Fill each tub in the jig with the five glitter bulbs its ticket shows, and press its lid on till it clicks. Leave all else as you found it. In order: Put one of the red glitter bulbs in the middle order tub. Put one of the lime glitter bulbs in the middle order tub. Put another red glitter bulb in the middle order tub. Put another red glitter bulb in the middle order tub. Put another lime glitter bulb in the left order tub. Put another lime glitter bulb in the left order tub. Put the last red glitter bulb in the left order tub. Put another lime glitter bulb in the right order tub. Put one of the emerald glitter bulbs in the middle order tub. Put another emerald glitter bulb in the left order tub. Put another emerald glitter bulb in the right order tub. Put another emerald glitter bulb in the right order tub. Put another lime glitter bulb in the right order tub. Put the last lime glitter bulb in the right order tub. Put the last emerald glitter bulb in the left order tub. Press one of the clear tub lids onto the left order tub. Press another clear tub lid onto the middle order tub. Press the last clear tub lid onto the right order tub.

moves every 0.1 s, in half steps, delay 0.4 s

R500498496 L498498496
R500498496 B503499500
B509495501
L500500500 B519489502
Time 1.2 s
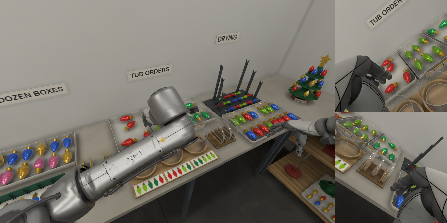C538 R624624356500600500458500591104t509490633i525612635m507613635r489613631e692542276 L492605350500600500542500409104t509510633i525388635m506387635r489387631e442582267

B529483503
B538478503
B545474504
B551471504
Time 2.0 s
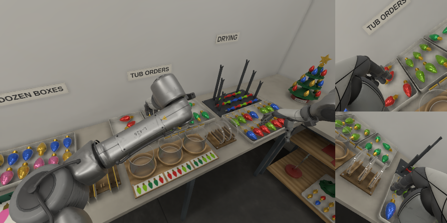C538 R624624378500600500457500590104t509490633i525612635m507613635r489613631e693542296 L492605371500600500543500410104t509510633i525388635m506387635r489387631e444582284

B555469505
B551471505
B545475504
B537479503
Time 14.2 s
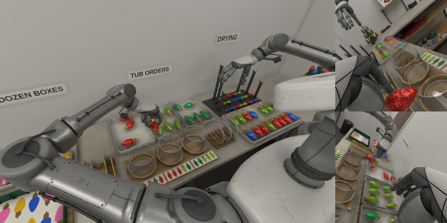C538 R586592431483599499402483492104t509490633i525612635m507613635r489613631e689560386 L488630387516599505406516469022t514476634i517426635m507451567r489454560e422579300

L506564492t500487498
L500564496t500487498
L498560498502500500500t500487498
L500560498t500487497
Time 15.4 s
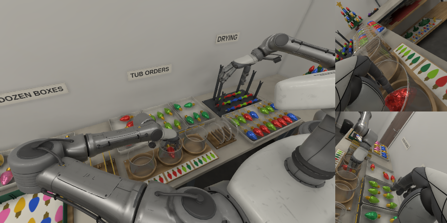C538 R586592432483599499402483492104t509490633i525612635m507613635r489613631e689560386 L506658373505600502407506464022t514476634i517425635m507451567r489454560e422586303

Lt500489498i501509498
Lt500495499i500504499
L500496498t500501500i500499500
hold
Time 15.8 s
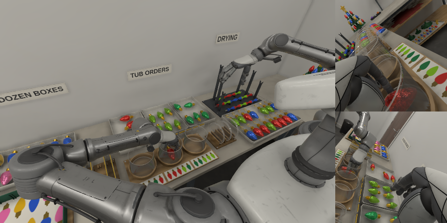C538 R586592431483599499402483492104t509490633i525612635m507613635r489613631e689560386 L507661373509600503407510465022t514476634i517425635m507451567r489454560e422589302

L500496498t500501500
L500496498t500501500i500499500
Lt500502500i500498500
L500496498t499503500i500497500
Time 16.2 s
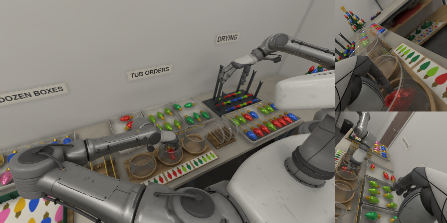C538 R586592431483599499402483492104t509490633i525612635m507613635r489613631e689560386 L507661373509600503407510465023t514477634i517424635m507451567r489454560e422589302

L500494498t500502500m500501502r500501502
L500480496i500498500m500501506r500501505
L500462496r500501506
L498442496498500504500t500499500i499499500m500500507r500501506
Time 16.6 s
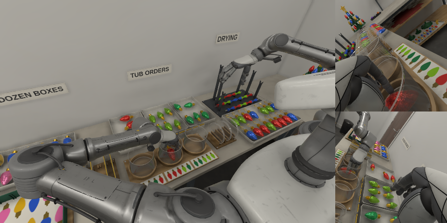C538 R586592431483599499402483492104t509490633i525612635m507613635r489613631e689560386 L507660373509600503407510465026t514479634i517422635m507451567r489454560e422589302

L498430498496500508500i499499500m500500506r500501506
L498422498496500512500m500500506r500501505
L498420498496500512500m500501504
L496416512496498510500m500500502e512442512
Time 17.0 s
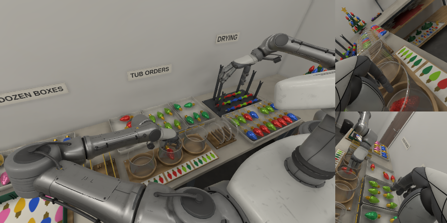C538 R586592431483599499402483492104t509490633i525612635m507613635r489613631e689560386 L507655373509600503407509465028t513480634i517420635m507452573r489455565e422587301

L491412532498498506500m500500501e516444518
L485438570500496504500
L478476608500492506500
L473506632498490508500
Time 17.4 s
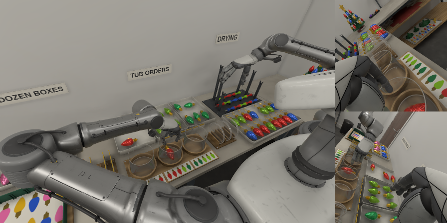C538 R586592431483599499402483492104t509490633i525612635m507613635r489613631e689560386 L506640373501600501407501464027t514480634i516419635m507453580r489456571e423576302

L471514635500490508500e542518595
L471514635502490508500e548516593
L473512634502490508500e556518593
L473514634502490508500e564522593
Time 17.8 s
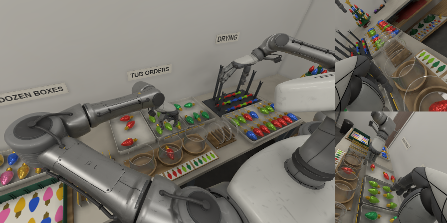C538 R586592431483599499402483492104t509490633i525612635m507613635r489613631e689560386 L502630390497600499408497460027t514480634i516419635m507453580r489456571e427570310

L471520633504488508500e572524595
L472536627504490508500
L474554614502492508500
L480562588502494506500
